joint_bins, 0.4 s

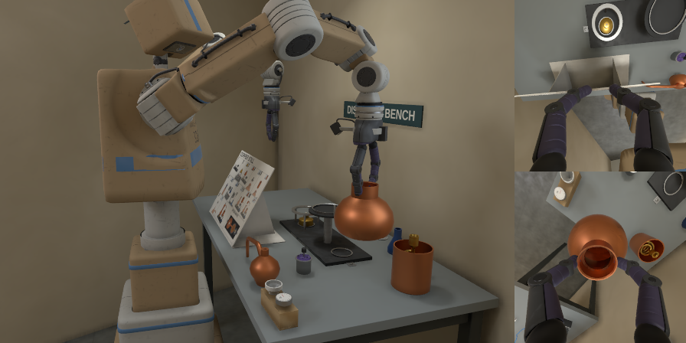R joints 128 30 -130 82 -75 34 97, 453 -335 312, 1 0 -100, 78 63 0, 51, tips 0 -39 146, 0 29 146. L joints 137 29 -126 98 -75 37 -118, 405 278 352, 0 0 -100, 0 -100 0, 26, tips 0 22 146, 0 -21 147. Torso joints 497. Base. Camera 20 -1116 525, 23 95 -21, 97 -23 -1

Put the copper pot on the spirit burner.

128 128 128 128 128 128 128 73 128 128 128 128 128 128 128 128 128 128 128 128 128 53 128 128 128 128 128 128 128 117 135 170
